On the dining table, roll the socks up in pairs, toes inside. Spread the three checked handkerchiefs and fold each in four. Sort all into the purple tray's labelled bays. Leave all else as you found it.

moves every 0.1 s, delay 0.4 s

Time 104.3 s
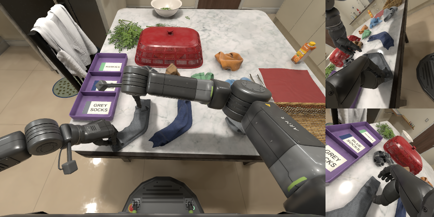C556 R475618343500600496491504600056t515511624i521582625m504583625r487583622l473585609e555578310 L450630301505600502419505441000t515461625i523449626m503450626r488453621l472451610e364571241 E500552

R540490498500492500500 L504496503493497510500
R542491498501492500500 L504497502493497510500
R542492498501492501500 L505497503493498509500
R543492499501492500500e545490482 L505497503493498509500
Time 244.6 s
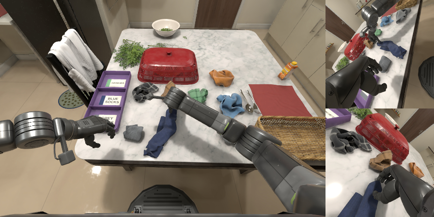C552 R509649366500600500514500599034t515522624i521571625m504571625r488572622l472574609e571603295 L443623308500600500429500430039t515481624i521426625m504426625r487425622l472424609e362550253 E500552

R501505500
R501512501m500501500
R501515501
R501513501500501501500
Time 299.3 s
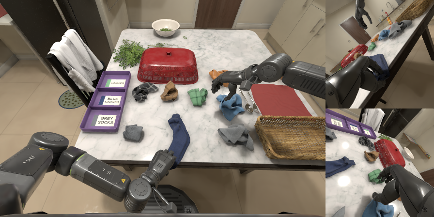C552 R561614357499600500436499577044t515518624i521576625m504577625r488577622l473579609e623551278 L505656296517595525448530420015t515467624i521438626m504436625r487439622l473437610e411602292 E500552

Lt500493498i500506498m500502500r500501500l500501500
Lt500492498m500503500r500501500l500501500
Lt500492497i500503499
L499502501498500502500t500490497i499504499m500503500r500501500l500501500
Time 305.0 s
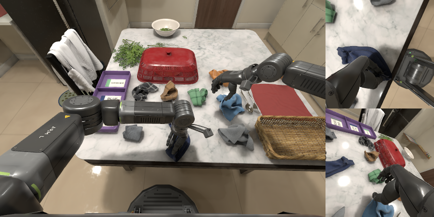C553 R561614357499600500436499577044t515518624i521576625m504577625r488577622l473579609e623551278 L510651307463574444459433438000t513457623i519445626m503445625r487451622l472449610e440584310 E500552

L500499505502491500500
L500499504506494497500t505480491i500515494m501506498r500498500l500498500
L500500502512498494500t503495498i501506497m501501499r500495500l500495500e489497501
L500501500515500493500t503505501i502499499m501499500r500492500l501494500
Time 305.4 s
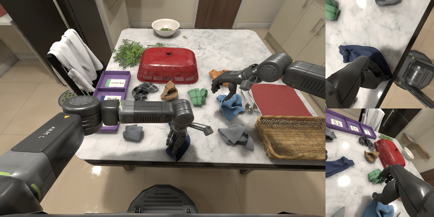C553 R561614357499600500436499577044t515518624i521576625m504577625r488577622l473579609e623551278 L511651308469574441465433434000t513457623i519445626m503445625r487451622l472449610e439585310 E500552

L500501500516500493500t502507501i501498499m500498500l500495500
L500501500516500492500t502508502i500497500m500498501r500495500l500495500
L499501499516500492500t501508501i500496500m500497500r500497500l500495500
L499500498515500493500t500503501i500498500m500498500
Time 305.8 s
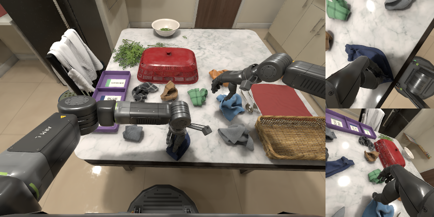C553 R561614357499600500436499577044t515518624i521576625m504577625r488577622l473579609e623551278 L511651310476582448465443426000t513457623i520444626m504444625r487448621l472446610e437585310 E500552

L499500498515500493500t500501500i500498500m500498500r500498500l500497500
L499500498515500493500
L498500497515500493500
L499499497510500495500e495503497
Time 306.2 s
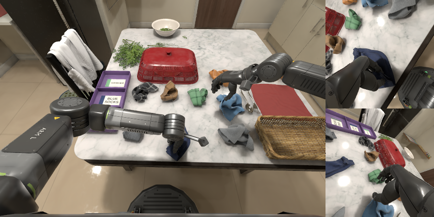C553 R561614357499600500436499577044t515518624i521576625m504577625r488577622l473579609e623551278 L512652311485594468460465415011t515467624i521441625m504441625r487441621l473439610e431585309 E500552

hold
hold
L499500500
hold
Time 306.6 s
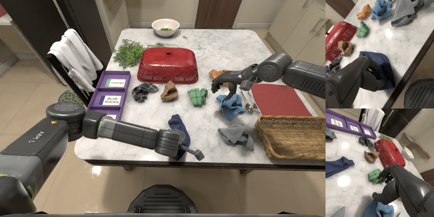C553 R561614357499600500436499577044t515518624i521576625m504577625r488577622l473579609e623551278 L512653311494599488458487410012t515467624i521439625m504440625r487440621l472437610e427588307 E500552

L499499500501500500500t500502500i500498500m500498500r500498500l500498500
L499499500503500499500t500503500
L499500500504500498500t500505500i500497500m500496500r500496500l500497500
L499500500505500498500
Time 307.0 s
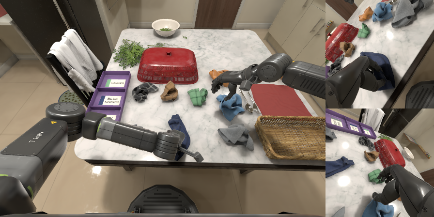C553 R561614357499600500436499577044t515518624i521576625m504577625r488577622l473579609e623551278 L512653311495599490458489410012t515467624i521439625m504440625r487440621l472437610e426588307 E500552

L500500500505501498500t500505500i500496500m500496500r500496500l500496500
L500499500505501498500i500497500
L500499501505500497500t500506499i500496500m500496500r500496500l500496500
L500499501505500497500
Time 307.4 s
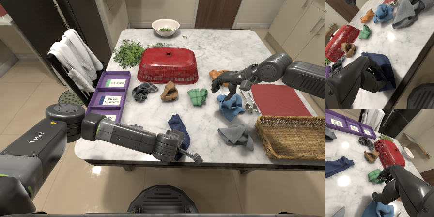C553 R561614357499600500436499577044t515518624i521576625m504577625r488577622l473579609e623551278 L512653312497600494458493410019t515471624i521437625m504437625r487436621l472434610e426589307 E500552

L500499500505500497500t500506500i500496500m500495500r500495500l500496500
L500498500506500498500t500505500m500497500
L499498501506500498500t500506500i500495500m500496500r500496500l500495500
L500498501506500497500t500505500m500497500
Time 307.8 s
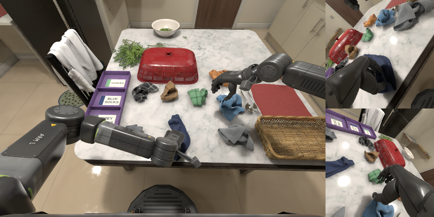C553 R561614357499600500436499577044t515518624i521576625m504577625r488577622l473579609e623551278 L513653313501600502457502410029t515477624i521432625m504432625r487432621l472430610e425590306 E500552

L500498501505500497500
Lt500501501
hold
Lt501499501
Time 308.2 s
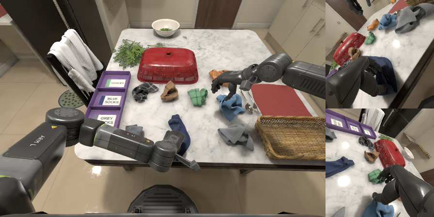C553 R561614357499600500436499577044t515518624i521576625m504577625r488577622l473579609e623551278 L513653314503600509457510410039t515482624i521428625m504428625r487427621l472425610e425591305 E500552

Lt501498500
Lt500498500
Lt500498500
Lt500498500
L498499499504500498500t500498500
L498497497509500496500t500498500e498505497
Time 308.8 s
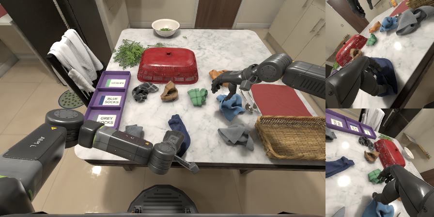C553 R561614357499600500436499577044t515518624i521576625m504577625r488577622l473579609e623551278 L514652314505599512457513410040t515482625i521426625m504426625r487426621l472424610e424592304 E500552

L497497496512500495500t500498500
L498496496513500494500
L498497495513500494500
L498497494512500494500t500498500i500501500m500501500r501501500
L498496495505501497500t500496500i500502500r501505500l500506500
